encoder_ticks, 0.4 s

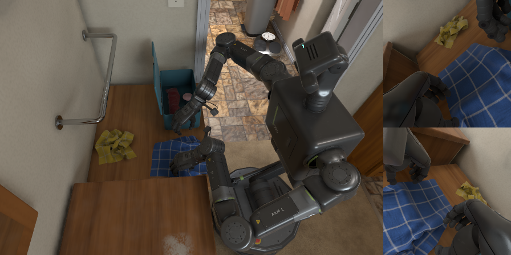R joints 63 73 -69 136 47 -63 51, 406 -233 94, -1 0 -100, 96 29 -1, 42, tips 15 18 125, 21 75 125, 4 76 125, -12 76 121, -27 78 109. L joints 72 13 -86 108 29 -87 77, 443 -69 50, 0 1 -100, -96 27 0, 42, tips 15 -18 124, 21 -75 125, 4 -76 125, -13 -75 122, -28 -77 109. Torso joints 198. Base. Camera 551 433 1021, -15 -58 -80, -98 21 3
2766,2879,1263,3591,2578,1333,2629,42,15,18,125,21,75,125,4,76,125,-12,76,121,-27,78,109,2872,2192,1065,3272,2382,1054,2918,42,15,-18,124,21,-75,125,4,-76,125,-13,-75,122,-28,-77,109,198,0,0,2048

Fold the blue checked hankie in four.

2773,2860,1269,3563,2583,1320,2631,42,15,18,125,21,75,125,4,76,125,-12,76,121,-27,78,109,2862,2160,1063,3213,2355,1031,2950,42,15,-18,124,21,-75,125,4,-76,125,-13,-76,122,-28,-78,109,198,0,0,2048
